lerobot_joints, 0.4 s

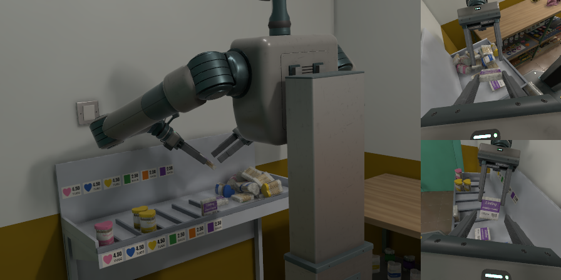R joints 49 57 -71 114 -94 31 -30, 572 -132 195, 31 77 -57, 94 -34 4, 82. L joints 65 23 -77 81 -69 62 -70, 593 -65 196, -26 -72 -65, -92 38 -5, 66. Torso joints 920. Base. Camera -992 999 630, 80 -56 -19, -58 -81 -5
{"right_j1.pos": 49.1, "right_j2.pos": 57.3, "right_j3.pos": -71.3, "right_j4.pos": 114.1, "right_j5.pos": -94.1, "right_j6.pos": 30.7, "right_j7.pos": -29.9, "right_grip.pos": 64, "left_j1.pos": 64.7, "left_j2.pos": 23.5, "left_j3.pos": -77.4, "left_j4.pos": 81.1, "left_j5.pos": -68.7, "left_j6.pos": 62.4, "left_j7.pos": -70.2, "left_grip.pos": 51, "t1.pos": 920.0, "forward.pos": 0.0, "left.pos": 0.0, "turn_left.pos": 0.0}

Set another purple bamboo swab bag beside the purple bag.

{"right_j1.pos": 59.3, "right_j2.pos": 51.5, "right_j3.pos": -76.4, "right_j4.pos": 101.0, "right_j5.pos": -92.6, "right_j6.pos": 54.3, "right_j7.pos": -39.3, "right_grip.pos": 75, "left_j1.pos": 70.4, "left_j2.pos": 25.1, "left_j3.pos": -84.8, "left_j4.pos": 91.8, "left_j5.pos": -80.3, "left_j6.pos": 62.9, "left_j7.pos": -73.3, "left_grip.pos": 50, "t1.pos": 919.7, "forward.pos": 0.0, "left.pos": -0.1, "turn_left.pos": 0.0}
